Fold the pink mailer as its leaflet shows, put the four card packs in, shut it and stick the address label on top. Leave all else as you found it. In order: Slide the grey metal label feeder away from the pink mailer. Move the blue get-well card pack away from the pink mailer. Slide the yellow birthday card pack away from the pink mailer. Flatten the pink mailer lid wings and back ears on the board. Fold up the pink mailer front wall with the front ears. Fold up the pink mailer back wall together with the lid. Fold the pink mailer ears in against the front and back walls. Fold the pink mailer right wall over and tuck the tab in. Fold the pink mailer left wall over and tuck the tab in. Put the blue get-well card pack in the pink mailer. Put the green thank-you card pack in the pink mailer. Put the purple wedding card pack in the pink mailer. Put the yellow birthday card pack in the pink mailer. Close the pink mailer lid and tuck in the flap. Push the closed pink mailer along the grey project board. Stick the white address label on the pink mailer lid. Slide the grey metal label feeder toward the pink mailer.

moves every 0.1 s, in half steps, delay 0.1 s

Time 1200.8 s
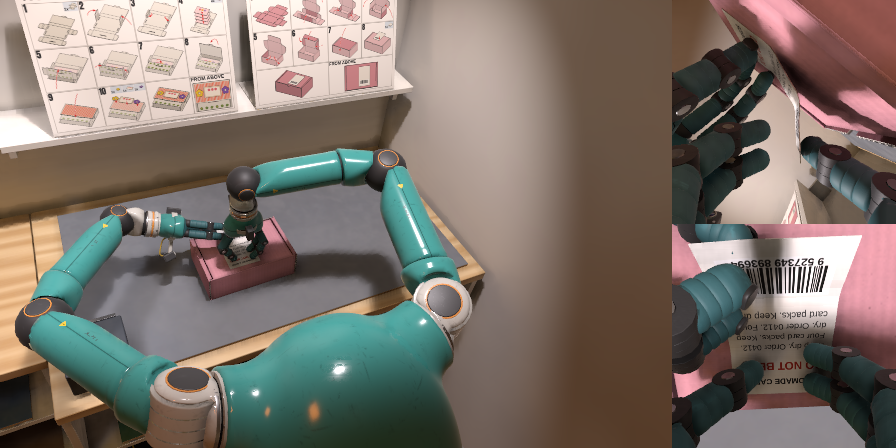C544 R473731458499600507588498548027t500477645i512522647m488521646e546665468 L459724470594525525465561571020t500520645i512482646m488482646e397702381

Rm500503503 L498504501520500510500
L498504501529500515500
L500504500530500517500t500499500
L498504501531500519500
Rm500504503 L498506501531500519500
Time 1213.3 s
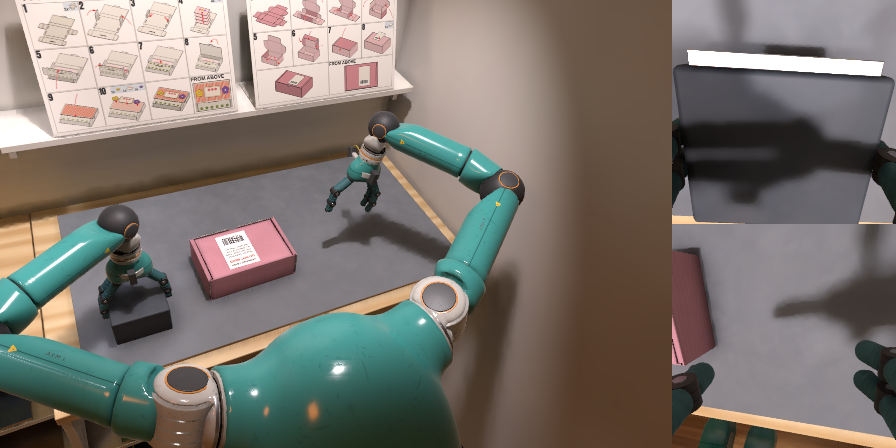C544 R535716493479597489586524546099t500441645i512558647m488558647e610666461 L420737425501600500589499545114t500564647i512433647m488433646e387683358

L522494556502500504500t500468502i500528503m500535503e518498558
L520494548e517504550
L517494541501500502500e514504540
L512494530
L508498521
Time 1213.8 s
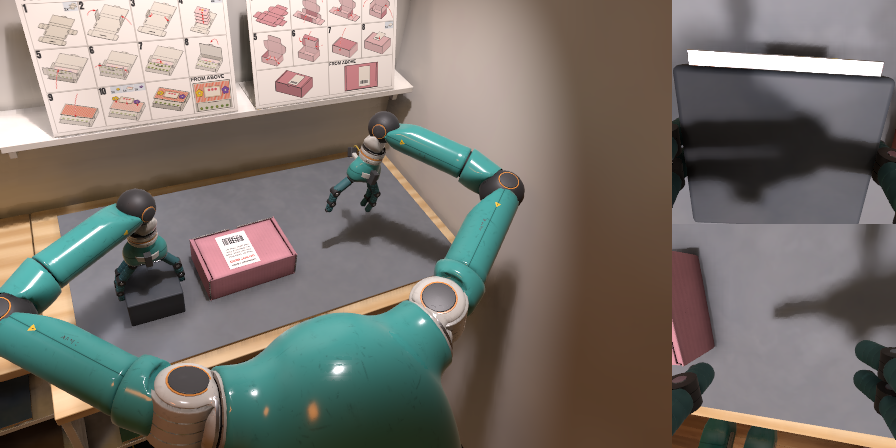C544 R535716493479597489586524546099t500441645i512558647m488558647e610667461 L425737436501600500590499544114t500564647i512433647m488433646e390685370

L503500512
hold
hold
hold
L504502503t500484502i500514503m500518503
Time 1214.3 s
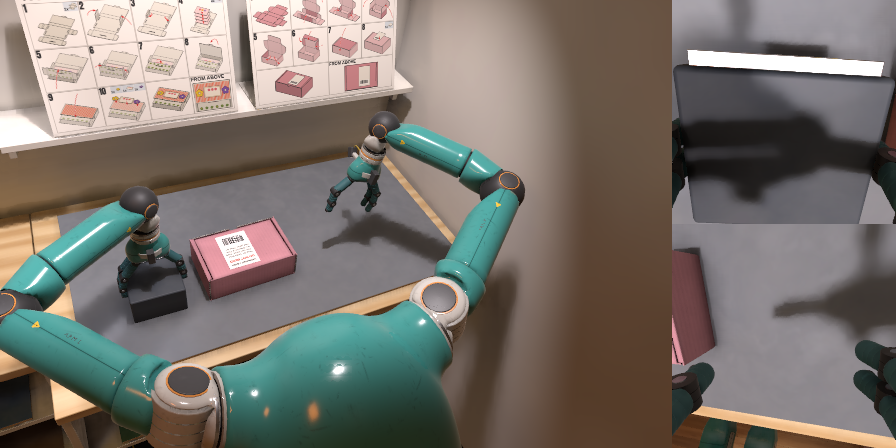C544 R535716493479597489586524546099t500441645i512558647m488558647e610667461 L425737438501600500590499544114t500564647i512433647m488433646e391685372

L503502501t500500501i500500501m500500501
L503500501t500502500i500499500m500498500
Lt500503500i500498500m500498500
Lt500503500i500498500m500498500
L502496499t500509499i500493499m500494500
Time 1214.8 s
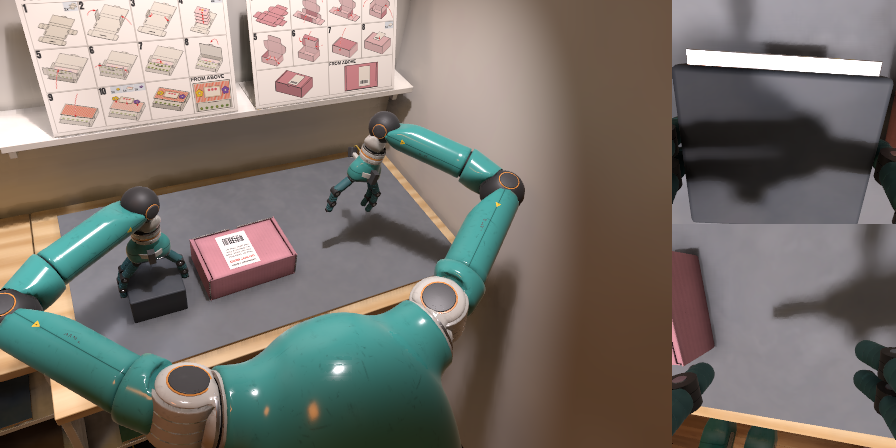C544 R535716493479597489586524546099t500441645i512558647m488558647e610667461 L426737438501600500590499544120t500567647i512429646m488429646e391685372

L502470499t500511497i500490497m500491498
L499440498m500494498
L492424488i500498499m500498499
L486424471i500501500
L474434444t500501499
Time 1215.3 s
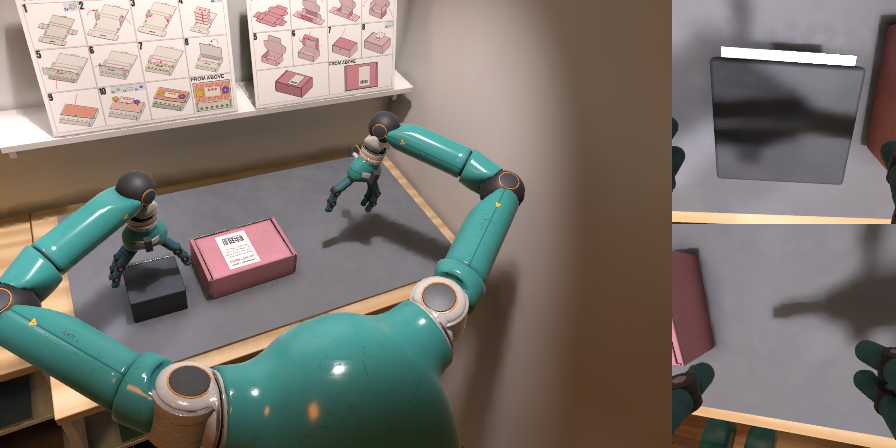C544 R535716493479597489586524546099t500441645i512558647m488558647e610667461 L425724436500600501590500544126t500578644i512420644m488422644e391681371

L463444422
L458450411
L457452410
L457452410
L463456416
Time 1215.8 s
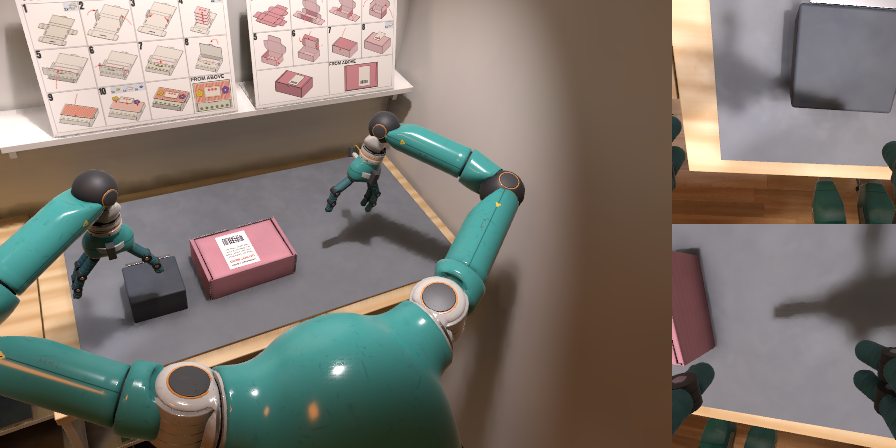C544 R535716493479597489585524546099t500441645i512558647m488558647e610667461 L415710415500600501590500544126t500579643i512422644m488422644e387672350

L477474447
L491492482
hold
hold
hold
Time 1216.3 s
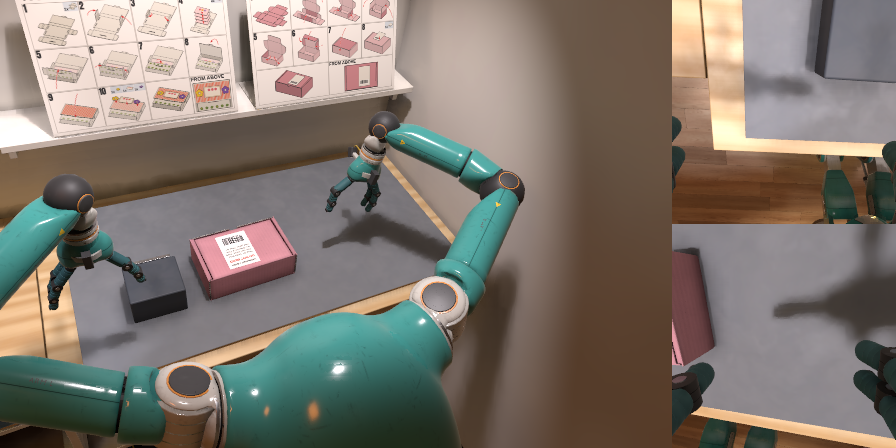C544 R535716493479597489586524546099t500441645i512558647m488558647e610667461 L411705406500600500590500544126t500579643i512422644m488422644e387668337

hold
hold
hold
hold
hold
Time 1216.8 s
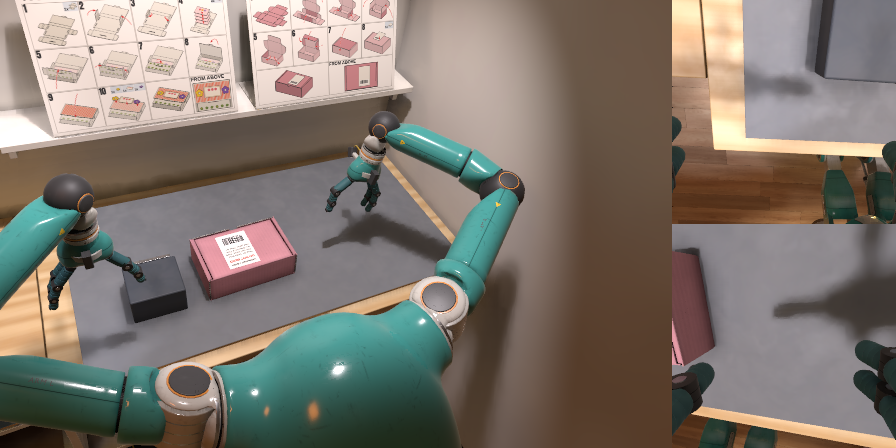C544 R535716493479597489586524546099t500441645i512558647m488558647e610667461 L411705406500600500590500544126t500579643i512422644m488422644e387668338

hold
hold
hold
hold
hold
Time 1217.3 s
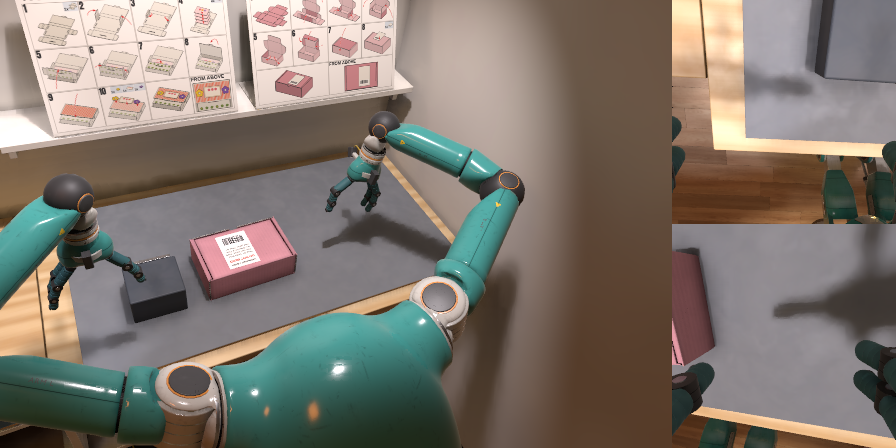C544 R535716493479597489586524546099t500441645i512558647m488558647e610667461 L411705406500600500590500544126t500579643i512422644m488422644e387668338

done
